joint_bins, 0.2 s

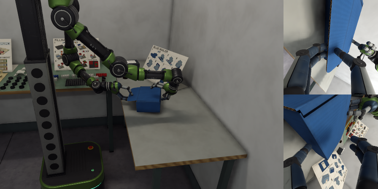R joints 10 39 48 23 -88 -148, 624 -185 917, -44 71 -55, -60 23 77, 98, tips 0 -58 146, 12 57 147, -12 57 147. L joints -58 -11 86 -123 -44 -56, 447 -103 867, 81 -31 -50, 46 -18 87, 14, tips 0 17 146, 12 -15 147, -12 -14 146. Torso joints 676. Base. Camera 145 -1480 1613, 24 85 -46, 97 -25 4

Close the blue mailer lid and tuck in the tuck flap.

128 127 129 128 127 128 198 128 128 128 128 128 128 128 128 128 130 132 119 122 126 135 1 128 127 128 128 128 128 128 128 128 128 128 128 128
